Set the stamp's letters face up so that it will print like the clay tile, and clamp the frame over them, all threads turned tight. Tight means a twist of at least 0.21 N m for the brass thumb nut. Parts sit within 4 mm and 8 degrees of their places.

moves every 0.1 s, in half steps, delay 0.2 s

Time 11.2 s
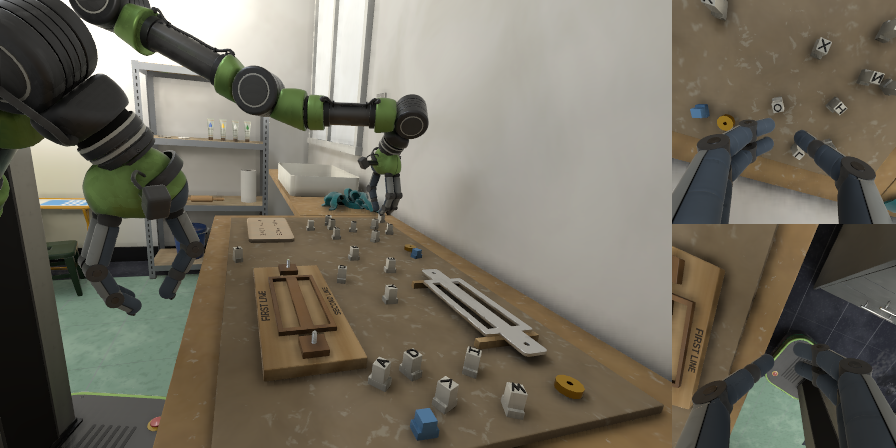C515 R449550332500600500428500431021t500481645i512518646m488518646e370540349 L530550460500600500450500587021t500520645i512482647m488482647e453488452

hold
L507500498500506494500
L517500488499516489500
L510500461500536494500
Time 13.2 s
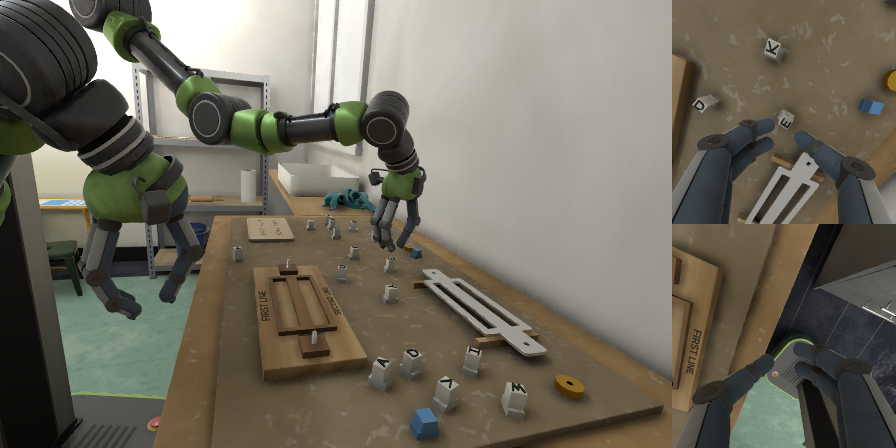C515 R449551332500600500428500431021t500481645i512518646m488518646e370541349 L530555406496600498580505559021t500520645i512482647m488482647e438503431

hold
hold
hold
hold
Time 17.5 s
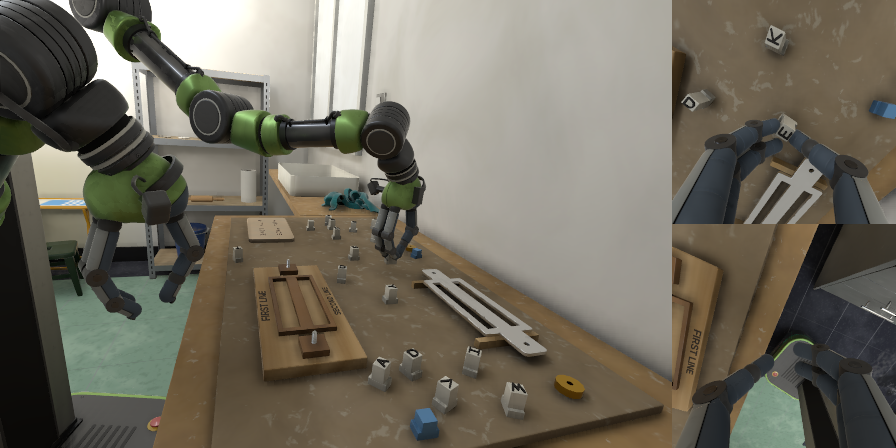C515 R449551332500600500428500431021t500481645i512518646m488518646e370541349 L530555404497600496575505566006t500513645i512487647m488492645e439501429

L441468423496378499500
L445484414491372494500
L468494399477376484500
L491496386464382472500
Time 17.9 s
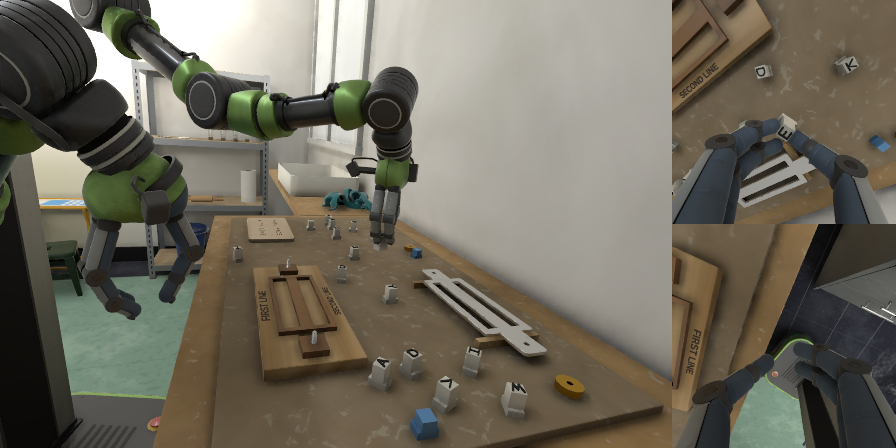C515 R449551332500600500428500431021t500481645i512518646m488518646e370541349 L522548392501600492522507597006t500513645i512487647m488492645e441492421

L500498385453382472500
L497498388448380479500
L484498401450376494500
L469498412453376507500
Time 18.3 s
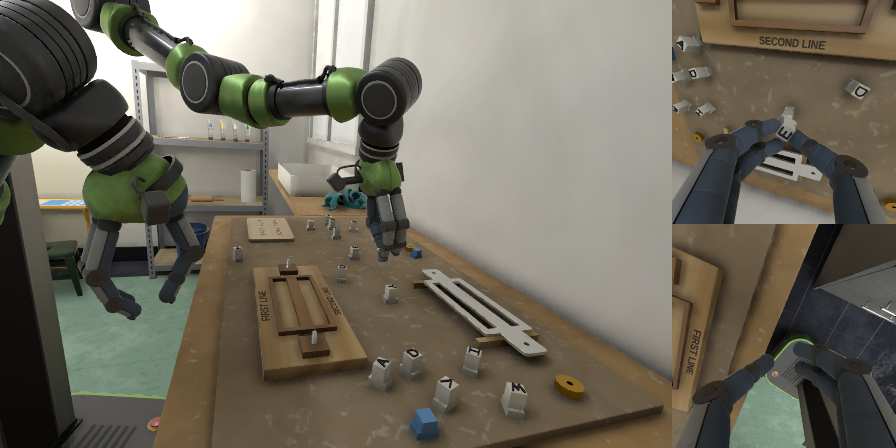C515 R449551332500600500428500431021t500481645i512518646m488518646e370541349 L521548372526594479460531586006t500513645i512487647m488492645e440488415

L451496424460374521500
L434496434469374533500
L413496443481376545500
L396498453493378552500
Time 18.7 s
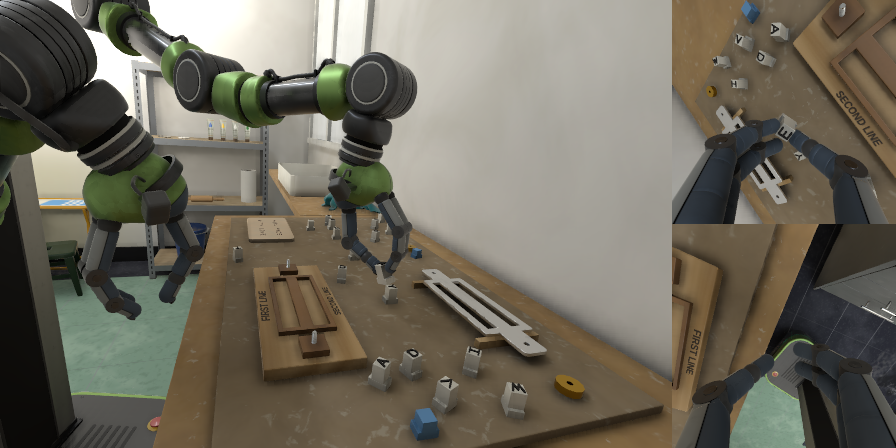C515 R449551332500600500428500431021t500481645i512518646m488518646e370541349 L515548358535591480413540529006t500513645i512487647m488492645e439488413

L377498463501382552500
L369498471509386548500
L383498473508396535500
L414500472507412522500
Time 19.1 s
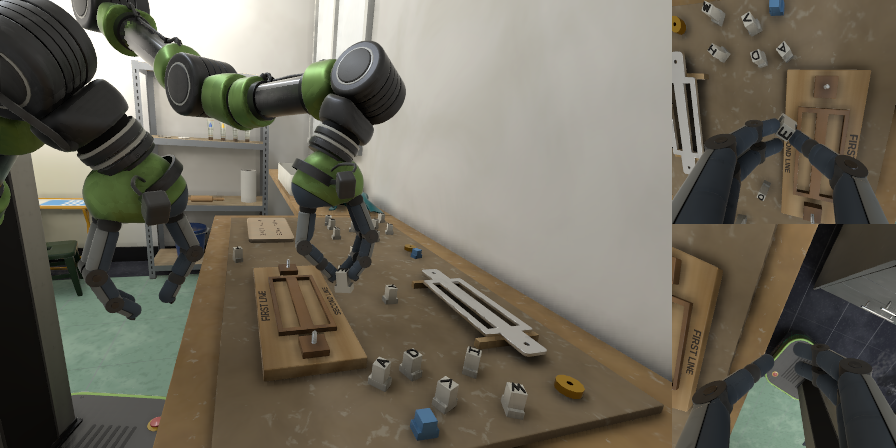C515 R449551331500600500428500431021t500481645i512518646m488518646e370541349 L497548351517599497408515464006t500513645i512487647m488492645e434493411

L448512479503440511500
L474526489
L490534498
L498532501
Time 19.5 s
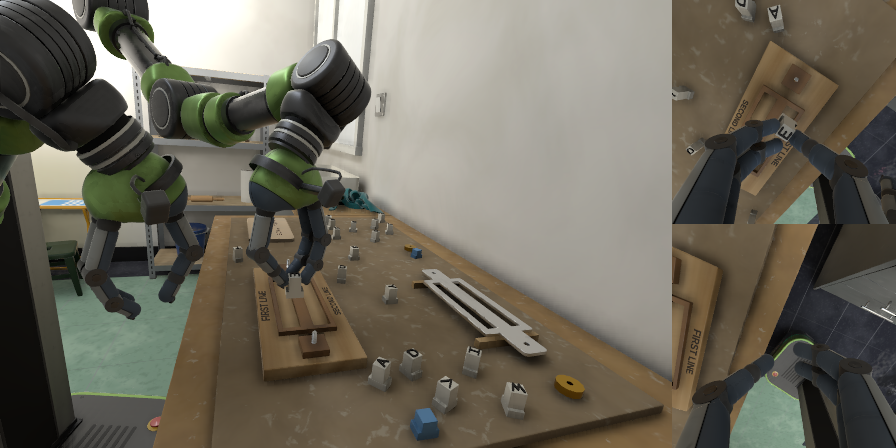C515 R449551332500600500428500431021t500481645i512518646m488518646e370541349 L485550347507600505428508431006t500513645i512487647m488492645e428501411

L499526504
L497520503
L497512503
L498508501
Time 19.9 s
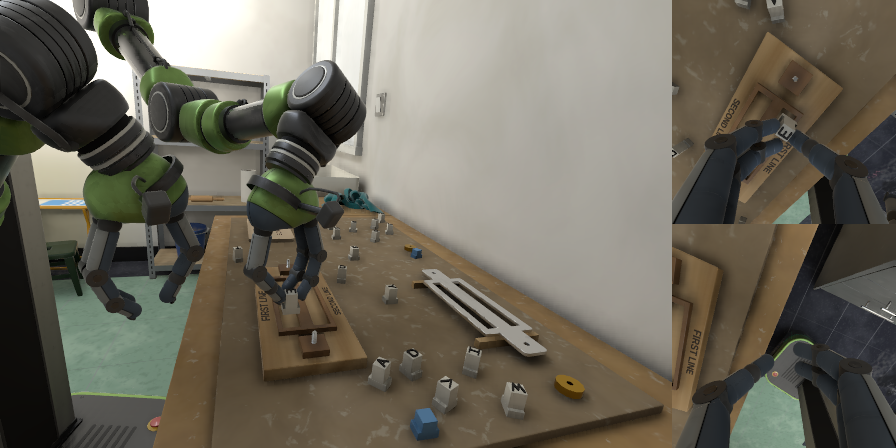C515 R449551332500600500428500431021t500481645i512518646m488518646e370541349 L485555347506600505429508430006t500513645i512487647m488492645e428502412

hold
hold
hold
hold
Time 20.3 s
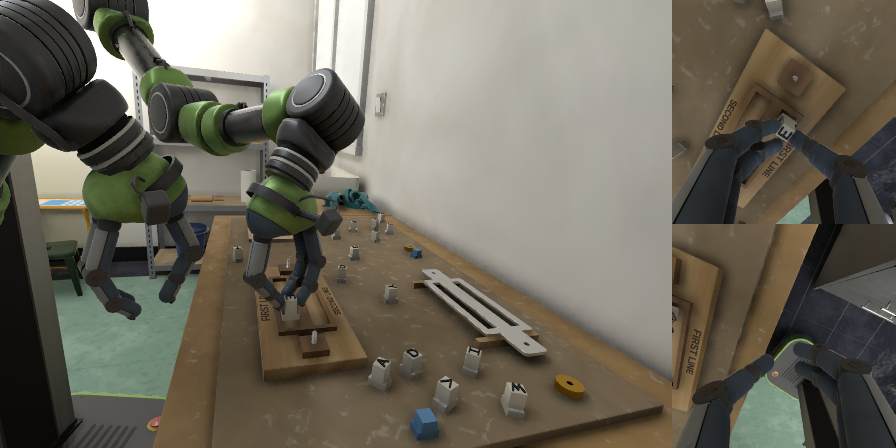C515 R449551332500600500428500431021t500481645i512518646m488518646e370541349 L485556347507600505429508430006t500513645i512487647m488492645e427502412

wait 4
L499502504500500502500
L500504506
L500508506
L500510506498500501500
L499514504
L498514501
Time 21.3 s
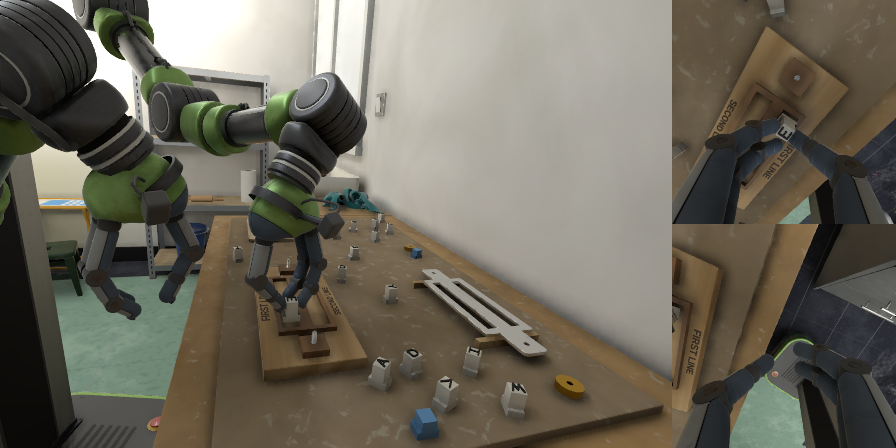C515 R449551332500600500428500431021t500481645i512518646m488518646e370541349 L486557347505600505429507430006t500513645i512487647m488492645e428502412

L498512501500502500500
L498506501500504500500
hold
hold
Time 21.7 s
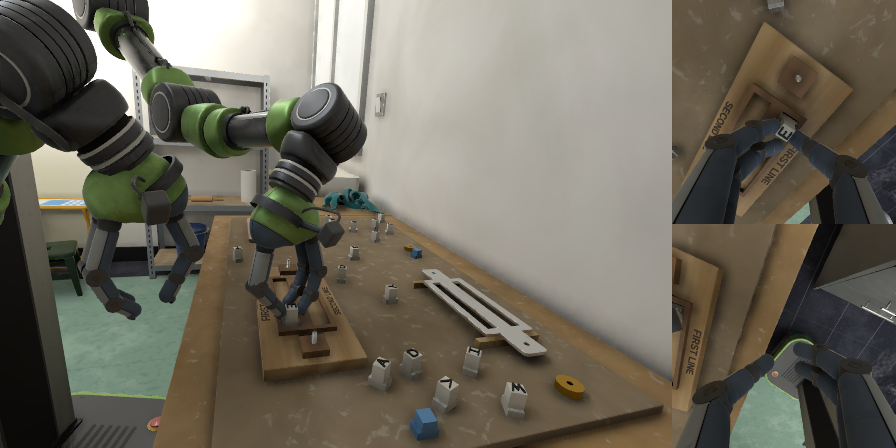C515 R449551332500600500428500431021t500481645i512518646m488518646e370541349 L486560347505600504428507431006t500513645i512487647m488492645e428501412

hold
L497500503t500495499i500507498m500501500
L497502503t500495498i500506498m500502499
Lt500499499i500502499m500500499
Lt500501500i500499500m500498500
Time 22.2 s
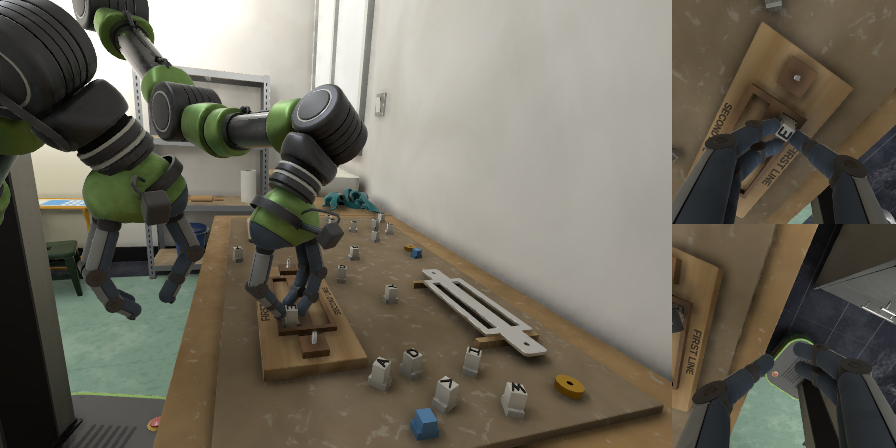C515 R449551332500600500428500431021t500481645i512518646m488518646e370541349 L486560348505600504427506432006t500513645i512487647m488493645e428501412

Lt500503500i500498500m500496501
Lt500504500i500497500m500495501
hold
Lt500501500m500496500
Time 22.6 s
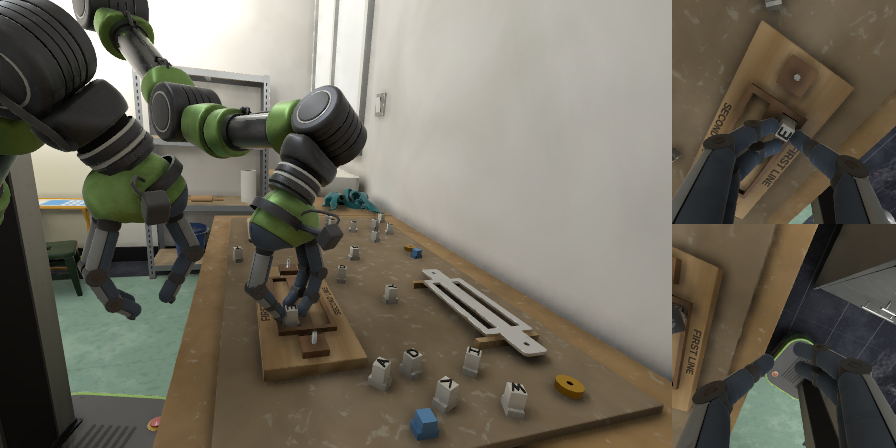C515 R449551332500600500428500431021t500481645i512518646m488518646e370541349 L486560348505600504427506432011t500516645i512485647m488490645e428501412

Lm500496501
Lm500496501
Lt500500501
hold
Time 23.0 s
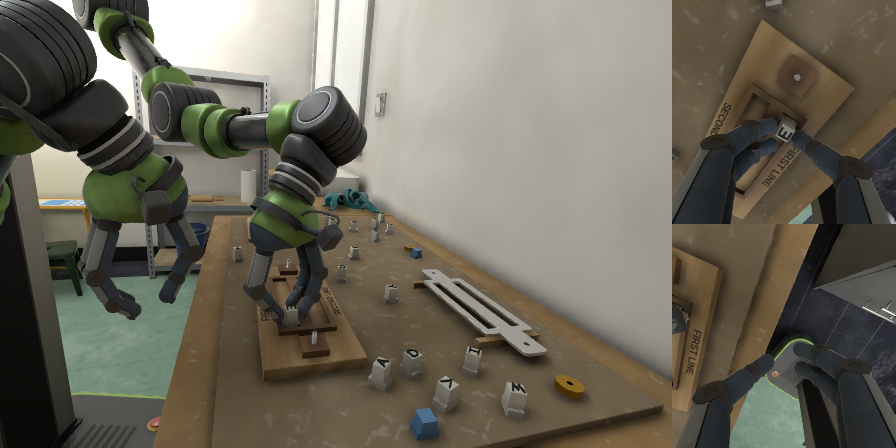C515 R449551332500600500428500431021t500481645i512518646m488518646e370541349 L486560348505600504427506432015t500517645i512484647m488485646e428501412

Lt500501500
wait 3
L500484502
L499466504500498500500
L503440513500490500500
L511426532500476500500t500502500i500498499m500497500
L528438571500446500500
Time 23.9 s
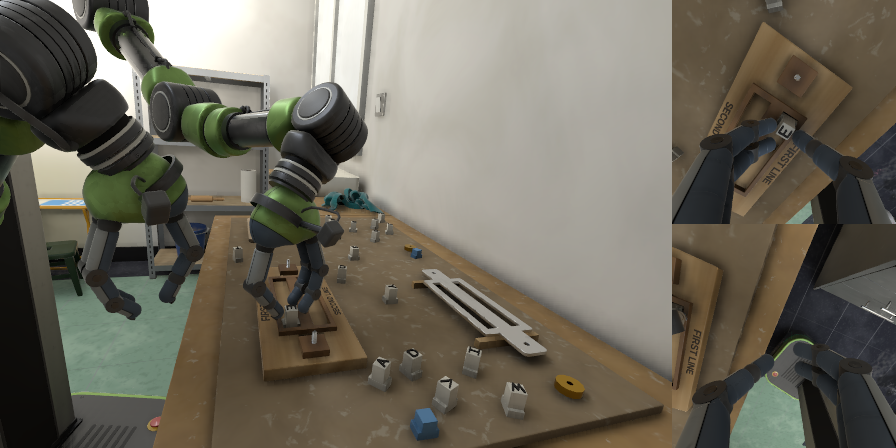C515 R449551332500600500428500431021t500481645i512518646m488518646e370541349 L486557348505600504428506431017t500518645i512484647m488484646e428502412

L545462610500418500500i500498500
L554486637498396501500
L558494647498388501500
L558498647498386501500
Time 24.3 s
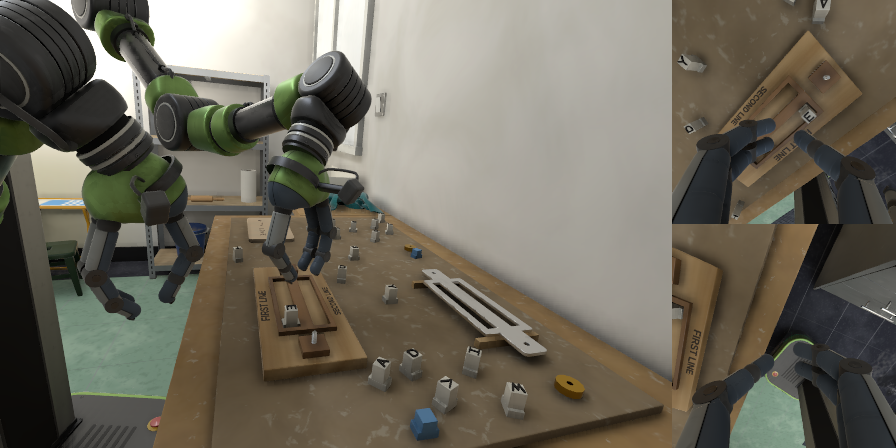C515 R449551331500600500428500431021t500481645i512518646m488518646e370541349 L491548360504600506453507412021t500520645i512482646m488482646e427510422

L556504640498392500500
L544520612498412500500
L531534580500438500500
L515540545500464500500
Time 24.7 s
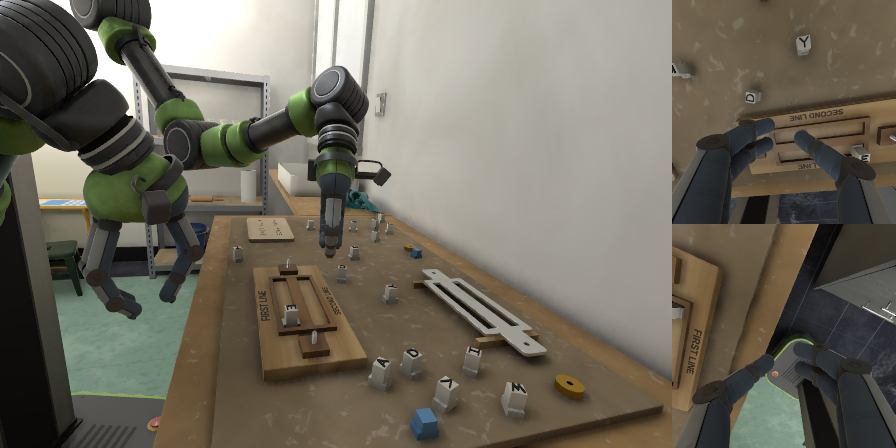C515 R449551332500600500428500431021t500481645i512518646m488518646e370541349 L501549383499600505515505401021t500520645i512481647m488481646e424519435

L507538522
L500530508
L499520504
L498512501
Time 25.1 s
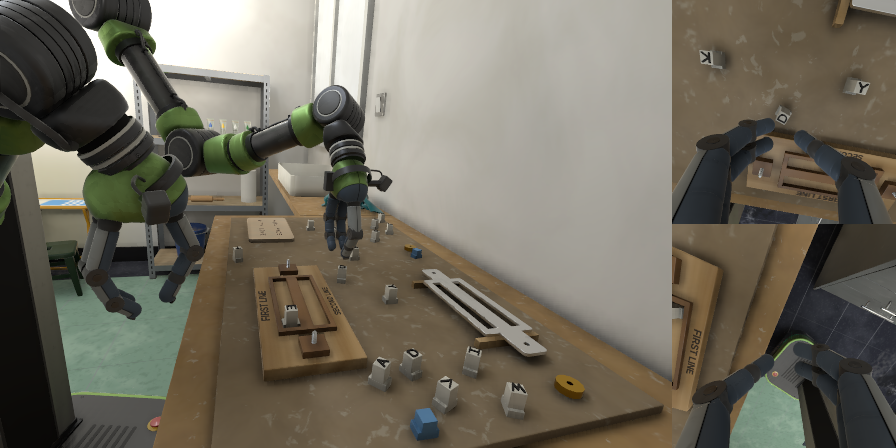C515 R449551332500600500428500431021t500481645i512518646m488518646e370541349 L504555391498600504536505407021t500520645i512481647m488481646e421521438

hold
hold
L498500500
hold
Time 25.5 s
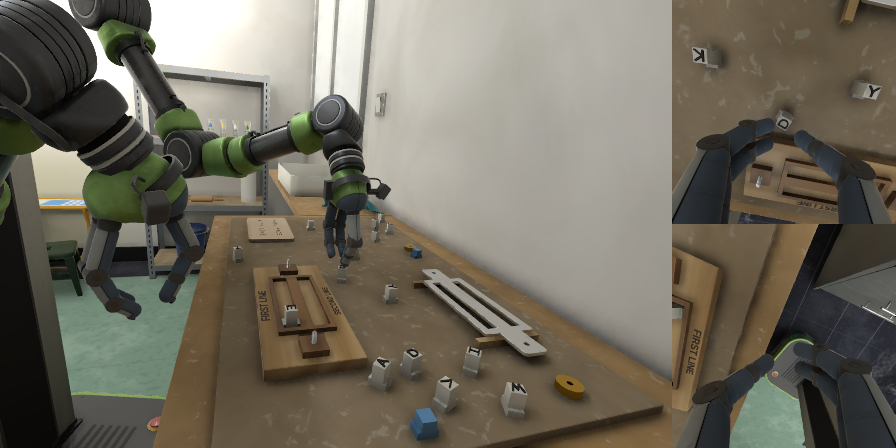C515 R449551332500600500428500431021t500481645i512518646m488518646e370541349 L504557391498600504536505407021t500520645i512481647m488481646e421522438

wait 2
L497506503
L495516505500498498500
L495526505
L495530503
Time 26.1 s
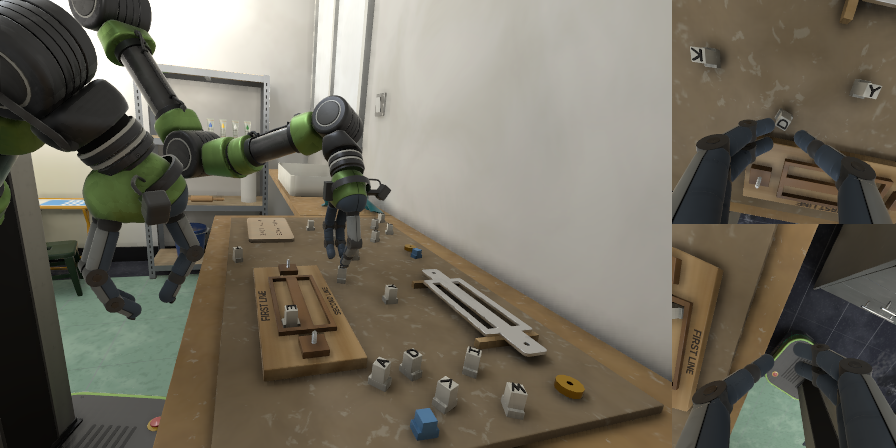C515 R449551332500600500428500431021t500481645i512518646m488518646e370541349 L504558391498600504536505407021t500520645i512481647m488481646e421522438

L497526503
L498520501
hold
hold
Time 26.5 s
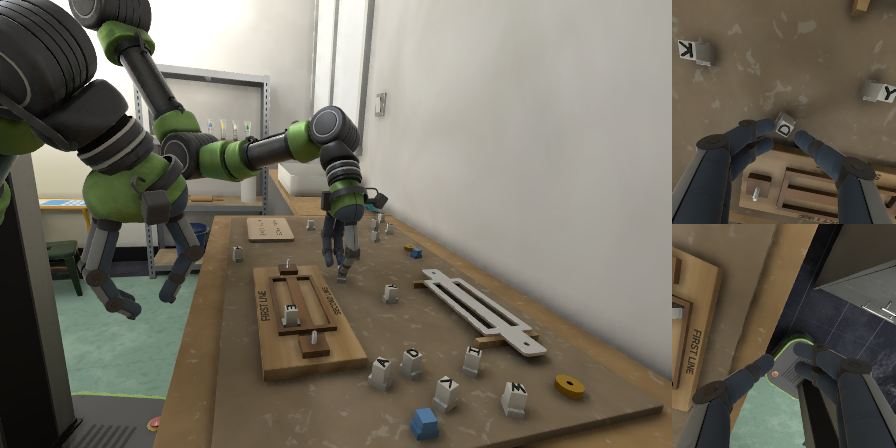C515 R449551332500600500428500431021t500481645i512518646m488518646e370541349 L503563392499600505537505407021t500520645i512481647m488481646e419523439

hold
Lt500496500i500504500m500504500
Lt500495500i500505500m500505500
Li500505500
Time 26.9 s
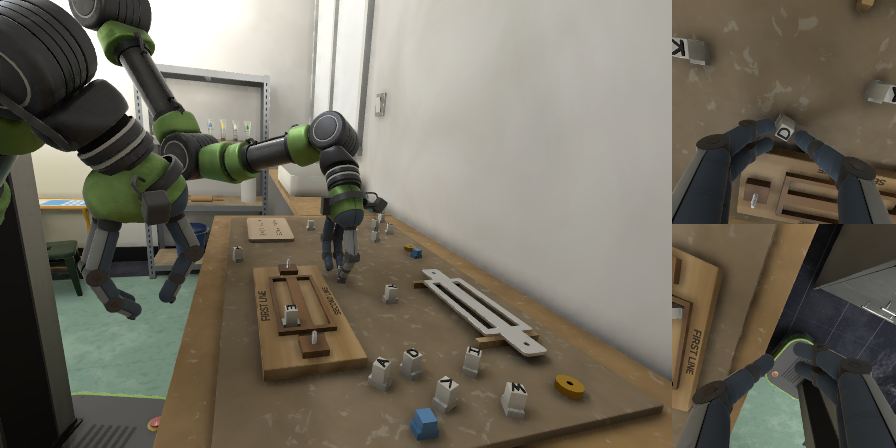C515 R449551332500600500428500431021t500481645i512518646m488518646e370541349 L503564392499600505537505407020t500519645i512482647m488482646e419523439

Lt500495500i500505500m500505500
Lt500499500i500502500m500501500
Lt500496498i500504498m500503499
hold
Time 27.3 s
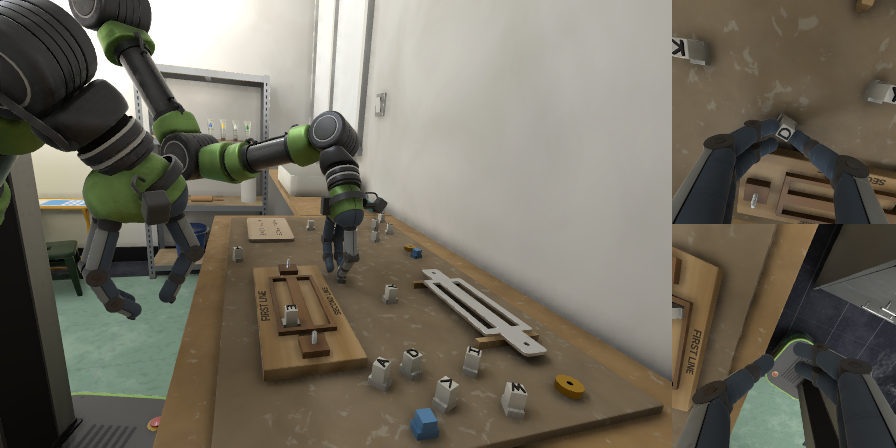C515 R449551332500600500428500431021t500481645i512518646m488518646e370541349 L503564392499600505537505407010t500514646i512487647m488487647e419523439

Lt500495498i500504498m500503499
hold
Lt500497500i500505499
hold
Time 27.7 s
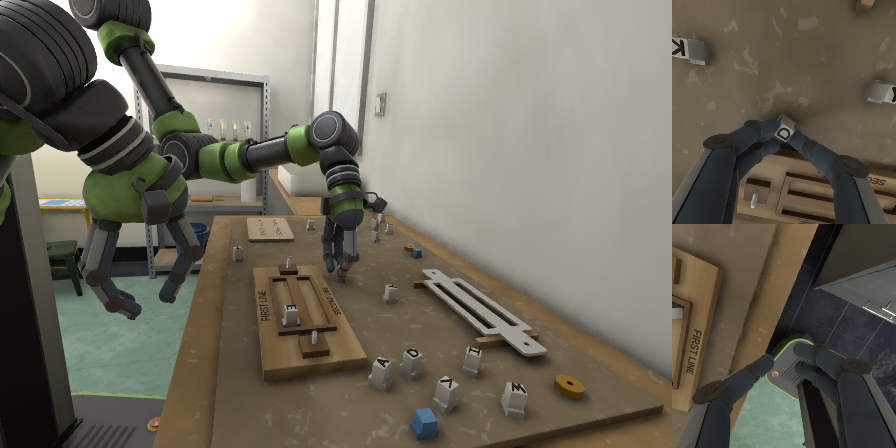C515 R449551332500600500428500431021t500481645i512518646m488518646e370541349 L503564392499600505537505407007t500513644i512486646m488490646e419523439

hold
hold
L498486501
L498472500500502500500
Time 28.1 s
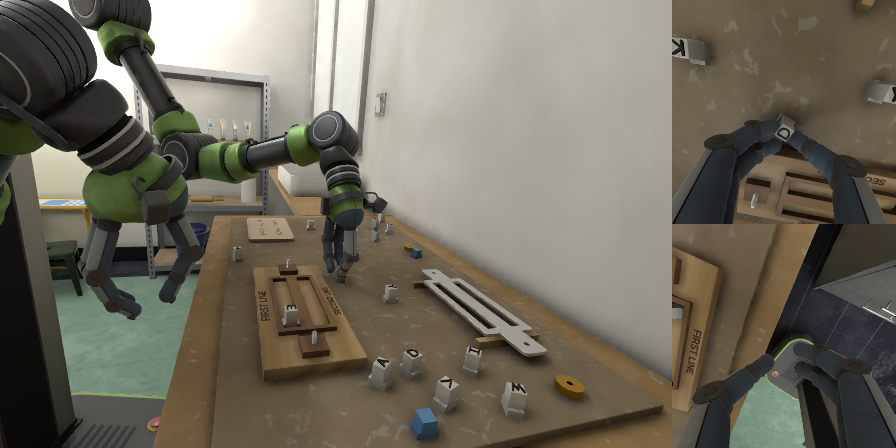C515 R449551332500600500428500431021t500481645i512518646m488518646e370541349 L503564392499600505537505407007t500513645i512487647m488490645e419523439

L496444493500508500500
L488424481500516500500
L473422452502542500500
L457434423502568499500
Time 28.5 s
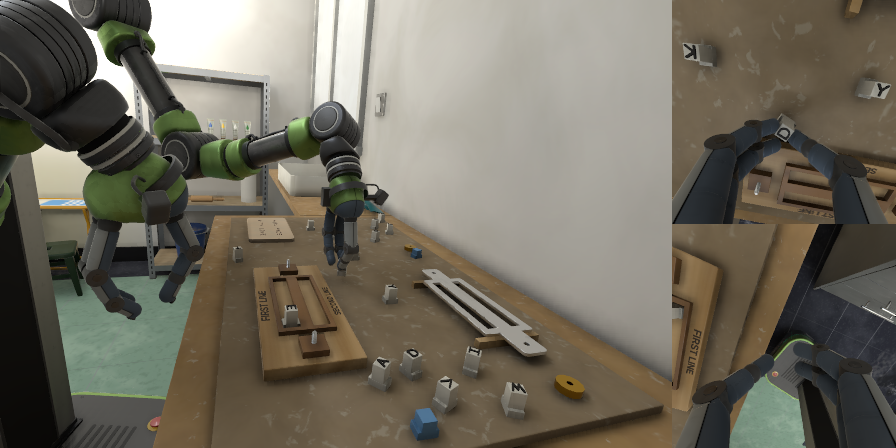C515 R449551332500600500428500431021t500481645i512518646m488518646e370541349 L503557390499600505533505406007t500513645i512487647m488490645e421522438

L446456396502592499500
L437478381502604499500
L433490374502610499500
L434496376500608498500
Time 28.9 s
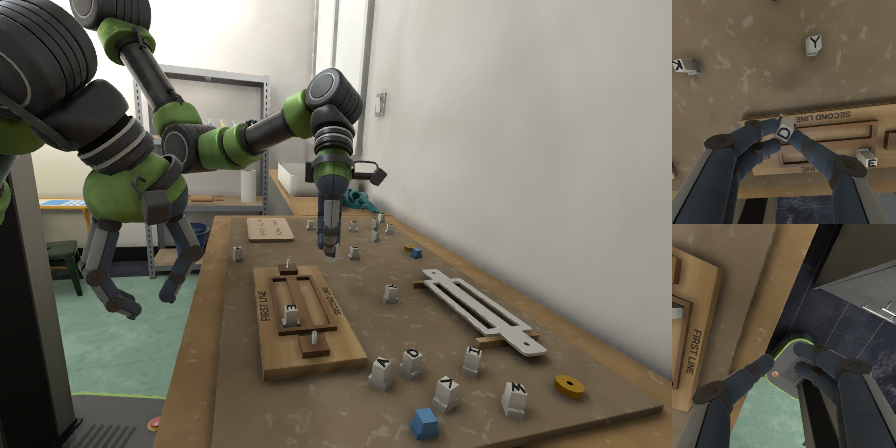C515 R449551332500600500428500431021t500481645i512518646m488518646e370541349 L495548375503600506489507401007t500513645i512487647m488490645e424517430

L441500390500596498500
L452508412499578498500
L469520445498550500500
L484530473
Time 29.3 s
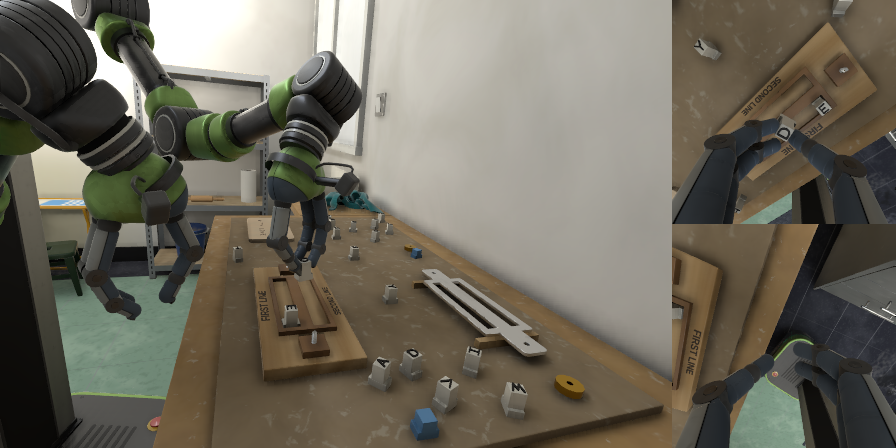C515 R449551331500600500428500431021t500481645i512518646m488518646e370541349 L486549356507600505437508423007t500513645i512487647m488490645e425509418

L493534494
L498532501
L497526503
L498520501
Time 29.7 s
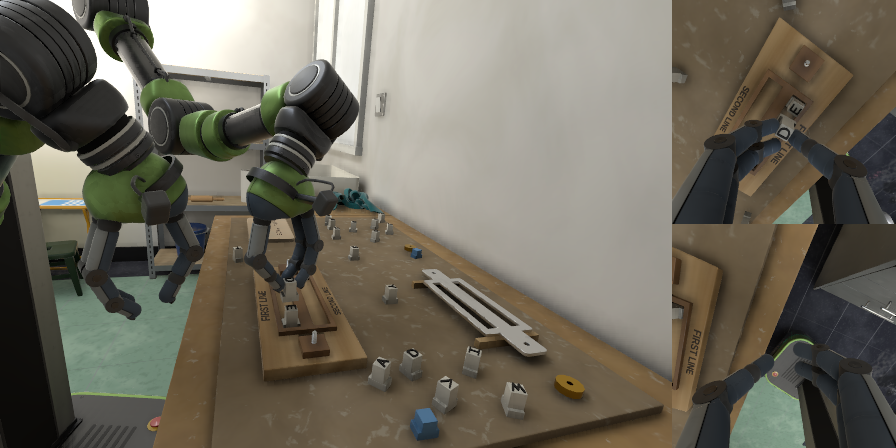C515 R449551332500600500428500431021t500481645i512518646m488518646e370541349 L484554352507600503429508430007t500513645i512487647m488490645e425508416

L498512501
L500508502
hold
hold
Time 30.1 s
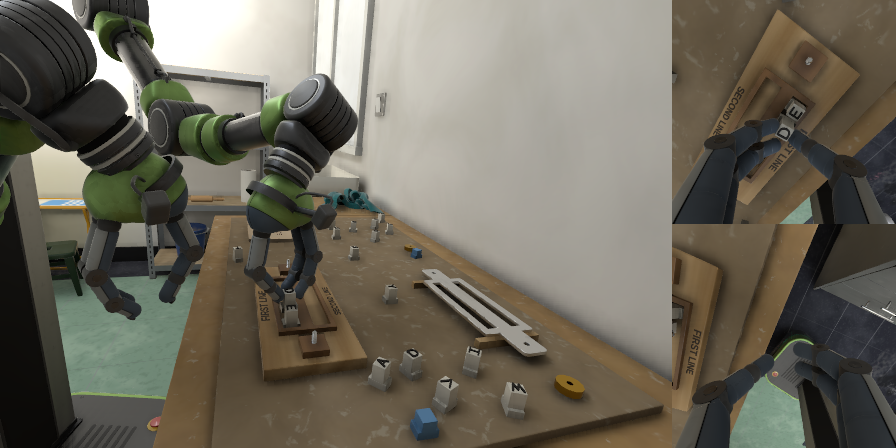C515 R449551332500600500428500431021t500481645i512518646m488518646e370541349 L484557352507600503429508430007t500513645i512487647m488490645e425508416

hold
L498498501
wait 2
L498500500500508500500
L499500496500514500500
L499502496500514502500
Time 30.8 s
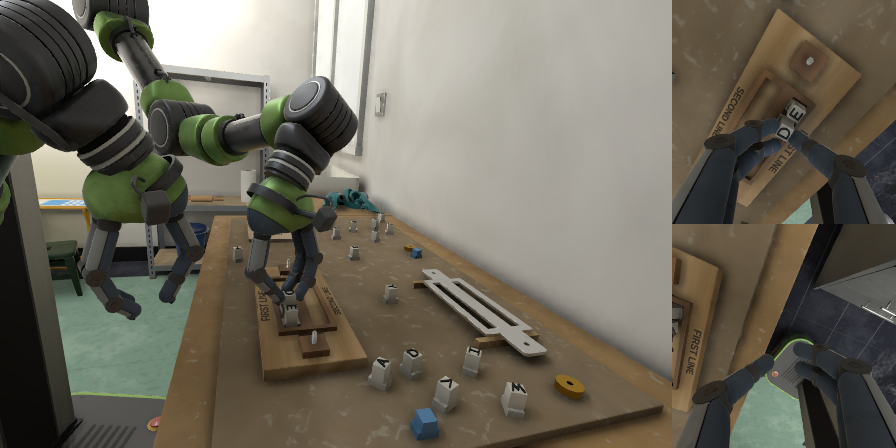C515 R449551332500600500428500431021t500481645i512518646m488518646e370541349 L484557352507600503429508430007t500513645i512487647m488490645e425508416

L499502496500510502500
L500506500
L500510502500504500500
L500510502
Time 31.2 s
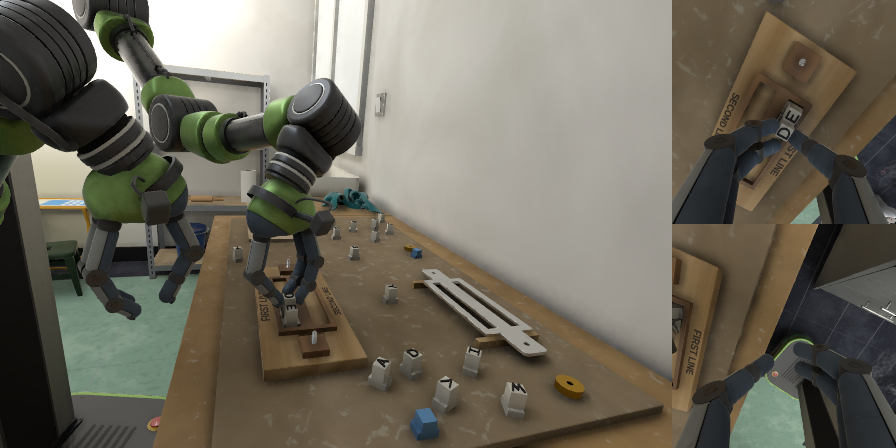C515 R449551332500600500428500431021t500481645i512518646m488518646e370541349 L484558351507600503424507435007t500513645i512487647m488490645e426506415

L498506501500504500500
L498502501500504500500
hold
hold
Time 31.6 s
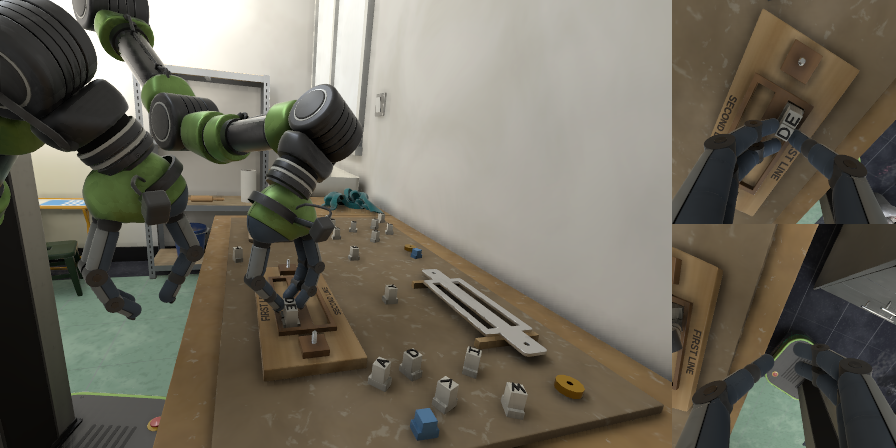C515 R449551332500600500428500431021t500481645i512518646m488518646e370541349 L484560351507600503423507437007t500513645i512487647m488490645e426505415

hold
L498500501t500493497i500509497m500503499
L498502501i500508497m500504499
Lt500498499i500502499m500501500
Lt500502501i500499500m500497501
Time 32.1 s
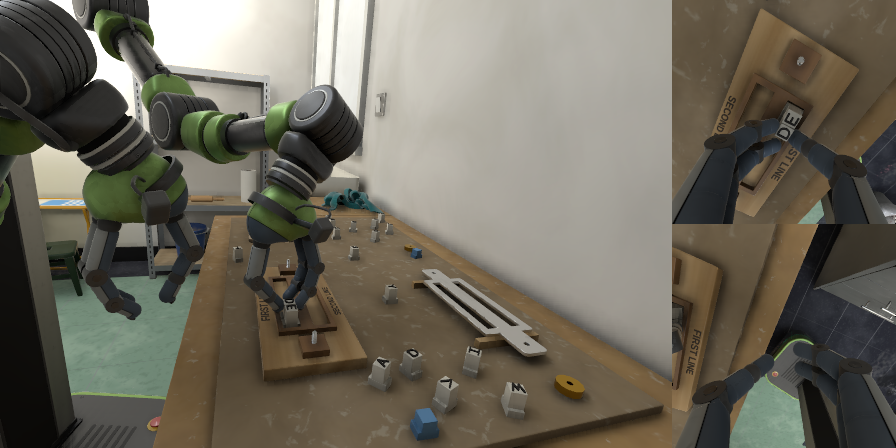C515 R449551332500600500428500431021t500481645i512518646m488518646e370541349 L484560351507600503422507437006t500512645i512487647m488491645e426505415

Lt500503501i500498500m500495501
Lt500504500i500497500m500494500
Lm500496500
hold
